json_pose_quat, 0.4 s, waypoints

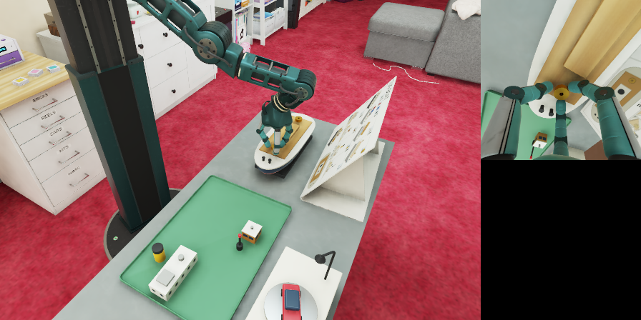R 445 268 878, 3 2 -100, 95 31 4, 30, tips 0 -24 152, 20 12 153, -20 12 153. Base. Camera 963 -355 1516, -56 51 -66, 67 74 1
{"arm": {"position": [0.445, 0.268, 0.878], "rotation": [0.008, 0.589, 0.808, 0.016], "gripper": 0.030, "thumb": [0.000, -0.024, 0.152], "index": [0.020, 0.012, 0.153], "middle": [-0.020, 0.012, 0.153]}, "base": [0.000, 0.000, 0.000]}

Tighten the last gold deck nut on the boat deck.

{"arm": {"position": [0.445, 0.270, 0.879], "rotation": [0.001, 0.161, 0.987, 0.021], "index": [0.020, 0.011, 0.152], "middle": [-0.020, 0.011, 0.152]}}
